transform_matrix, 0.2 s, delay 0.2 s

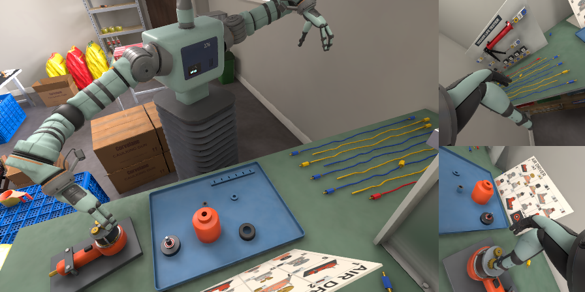R 396 -595 156, 0 2 -100, 97 23 0, 70, tips 12 -2 105, 20 80 106, 6 80 105. L 455 233 363, 0 0 -100, -100 0 0, 81, tips 13 10 103, 18 -89 104, 3 -90 105. Base. Camera 846 -544 609, -61 47 -64, 67 73 -10
right matrix: -0.226 0.974 -0.002 0.396 0.974 0.226 0.021 -0.595 0.021 0.003 -1.000 0.156; gripper: 0.070; thumb: 0.012 -0.002 0.105; index: 0.020 0.080 0.106; middle: 0.006 0.080 0.105
left matrix: 0.002 -1.000 -0.001 0.455 -1.000 -0.002 0.002 0.233 -0.002 0.001 -1.000 0.363; gripper: 0.081; thumb: 0.013 0.010 0.103; index: 0.018 -0.089 0.104; middle: 0.003 -0.090 0.105
base: 0.000 0.000 0.000

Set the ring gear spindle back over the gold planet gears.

right matrix: -0.088 0.996 0.004 0.462 0.996 0.088 0.010 -0.534 0.009 0.004 -1.000 0.152; thumb: 0.013 -0.002 0.105; index: 0.020 0.079 0.106; middle: 0.006 0.081 0.105
left matrix: 0.001 -1.000 0.000 0.455 -1.000 -0.001 0.002 0.233 -0.002 0.000 -1.000 0.362
